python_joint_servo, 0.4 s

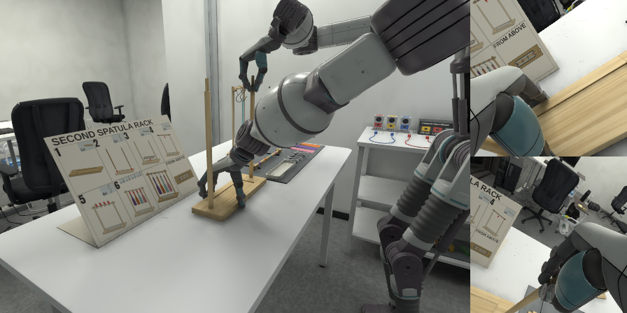R joints 93 14 -84 106 47 -105 102, 632 133 365, 0 1 -100, 95 -30 0, 1, tips 23 48 152, 33 65 152, 9 75 155. L joints 76 58 -102 93 36 -29 56, 682 327 21, 1 -1 -100, -97 23 -1, 108, tips 23 7 153, 31 -123 156, 6 -119 155. Torso joints 550. Base. Camera 420 1089 420, 27 -91 -30, -96 -28 -1
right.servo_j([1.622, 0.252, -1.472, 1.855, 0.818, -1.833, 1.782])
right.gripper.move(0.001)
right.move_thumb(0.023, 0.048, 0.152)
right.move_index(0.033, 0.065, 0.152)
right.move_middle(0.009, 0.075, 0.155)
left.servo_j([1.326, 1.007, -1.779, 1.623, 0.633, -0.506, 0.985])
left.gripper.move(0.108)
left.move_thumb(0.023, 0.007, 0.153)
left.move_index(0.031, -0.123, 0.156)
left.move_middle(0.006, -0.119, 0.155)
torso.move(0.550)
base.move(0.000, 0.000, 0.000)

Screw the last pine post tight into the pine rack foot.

right.servo_j([1.623, 0.252, -1.471, 1.857, 0.818, -1.835, 1.782])
right.gripper.move(0.000)
right.move_thumb(0.018, 0.061, 0.147)
right.move_index(0.032, 0.063, 0.151)
right.move_middle(0.008, 0.061, 0.149)
left.servo_j([1.331, 1.003, -1.788, 1.615, 0.650, -0.509, 0.972])
left.gripper.move(0.093)
left.move_thumb(0.020, -0.010, 0.156)
left.move_index(0.030, -0.117, 0.157)
left.move_middle(0.005, -0.113, 0.155)
